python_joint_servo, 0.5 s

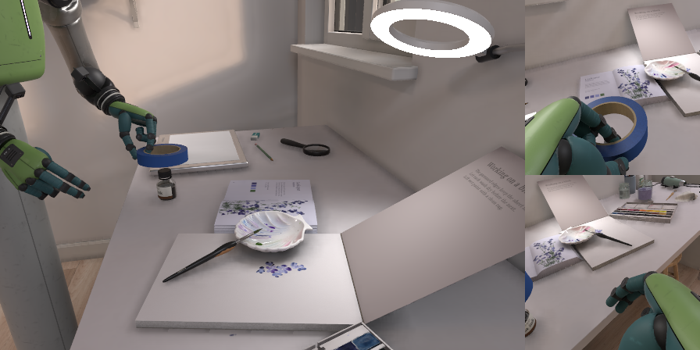R joints -28 29 -57 135 -55 -67 120, 245 -45 92, 41 53 -74, 79 -61 0, 58, tips 15 10 125, 24 83 126, 7 83 125, -10 40 66, -22 39 59. L joints -22 37 -38 142 -23 -60 87, 313 98 114, 26 -47 -85, -94 -32 -11, 3, tips 17 -34 124, 19 -59 126, 6 -45 62, -10 -43 56, -22 -42 51. Camera 788 -635 385, -24 90 -37, 97 24 -3
right.servo_j([-0.485, 0.512, -0.994, 2.361, -0.968, -1.177, 2.088])
right.gripper.move(0.058)
right.move_thumb(0.015, 0.010, 0.125)
right.move_index(0.024, 0.083, 0.126)
right.move_middle(0.007, 0.083, 0.125)
right.move_ring(-0.010, 0.040, 0.066)
right.move_little(-0.022, 0.039, 0.059)
left.servo_j([-0.387, 0.642, -0.665, 2.470, -0.407, -1.051, 1.511])
left.gripper.move(0.003)
left.move_thumb(0.017, -0.034, 0.124)
left.move_index(0.019, -0.059, 0.126)
left.move_middle(0.006, -0.045, 0.062)
left.move_ring(-0.010, -0.043, 0.056)
left.move_little(-0.022, -0.042, 0.051)

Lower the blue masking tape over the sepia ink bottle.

right.move_thumb(0.015, 0.011, 0.125)
right.move_ring(-0.010, 0.041, 0.065)
right.move_little(-0.021, 0.039, 0.059)
left.servo_j([-0.440, 0.662, -0.655, 2.286, -0.464, -0.810, 1.576])
left.gripper.move(0.000)
left.move_thumb(0.019, -0.052, 0.117)
left.move_index(0.020, -0.039, 0.117)
left.move_ring(-0.011, -0.043, 0.056)
left.move_little(-0.022, -0.042, 0.050)
